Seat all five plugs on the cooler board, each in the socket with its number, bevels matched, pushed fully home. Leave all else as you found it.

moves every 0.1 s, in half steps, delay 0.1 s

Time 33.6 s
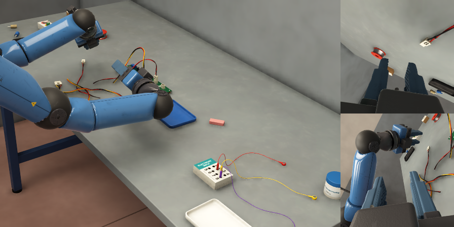C531 R472677609448497585556574537038e439658515 L438695691497565576409530472028e376669601

L466540520507522544500
L475548513505516531500
L487542505503510519500
L496530502
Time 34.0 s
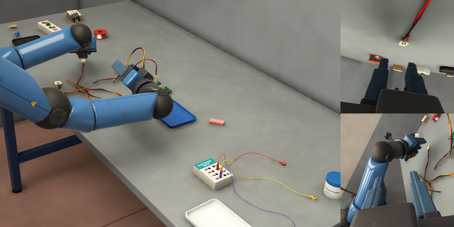C531 R472677609448497585556574537038e439658515 L431704694491559580401501488028e373671600

L500516500
hold
hold
L499508498500500500494
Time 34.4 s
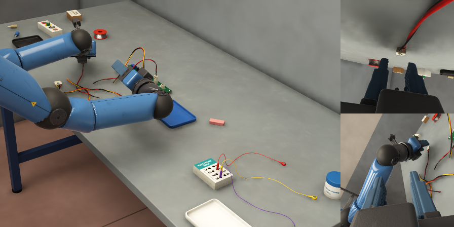C531 R472677609448497585556574537038e439658515 L431707695491559580401500488028e372671600

L497516499
L497518499500502500500
L499516498
L500510500
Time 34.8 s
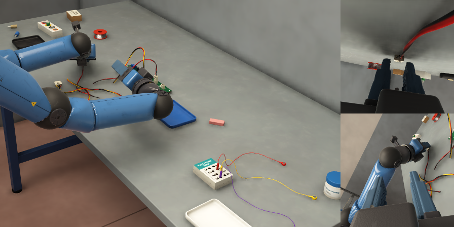C531 R472677609448497585556574537038e439658515 L431710695491559580401500489022e372672600

L500502500
hold
L499500498500500500478
hold
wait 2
